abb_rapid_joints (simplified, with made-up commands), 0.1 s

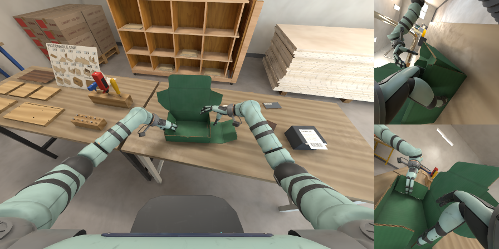R joints 33 25 -13 78 100 -74 -21, 538 -114 102, 3 45 -89, 54 74 39, 81, tips 13 -8 104, 18 86 105, 3 87 106. L joints 37 31 -35 79 96 -68 -55, 514 102 30, 30 -11 -95, 5 99 -10, 33, tips 13 -21 104, 18 -68 105, 4 -66 105. Torso joints 334. Base. Head 0 49. Camera 94 0 608, 62 0 -78, 0 -100 0
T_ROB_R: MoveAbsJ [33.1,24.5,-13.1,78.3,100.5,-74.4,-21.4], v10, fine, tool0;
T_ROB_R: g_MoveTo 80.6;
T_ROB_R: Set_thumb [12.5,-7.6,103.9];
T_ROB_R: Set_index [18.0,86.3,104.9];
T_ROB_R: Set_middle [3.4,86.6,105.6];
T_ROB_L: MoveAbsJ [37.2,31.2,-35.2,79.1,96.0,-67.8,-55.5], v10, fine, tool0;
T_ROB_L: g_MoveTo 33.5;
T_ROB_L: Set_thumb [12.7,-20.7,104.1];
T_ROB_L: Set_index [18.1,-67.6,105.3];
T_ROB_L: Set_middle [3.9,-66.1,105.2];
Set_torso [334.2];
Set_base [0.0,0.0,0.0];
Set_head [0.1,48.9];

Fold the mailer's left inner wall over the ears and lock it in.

T_ROB_R: MoveAbsJ [30.5,23.8,-11.0,78.2,102.9,-71.1,-15.0], v150, fine, tool0;
T_ROB_R: Set_thumb [12.6,-8.8,103.7];
T_ROB_R: Set_index [18.0,87.2,104.6];
T_ROB_R: Set_middle [3.4,88.0,105.4];
T_ROB_L: MoveAbsJ [37.2,31.2,-35.2,79.0,96.1,-67.8,-55.6], v10, fine, tool0;
T_ROB_L: g_MoveTo 20.1;
T_ROB_L: Set_thumb [12.7,-22.7,104.1];
T_ROB_L: Set_index [18.1,-64.8,105.0];
T_ROB_L: Set_middle [3.9,-64.1,105.0];
Set_base [0.0,0.1,0.0];
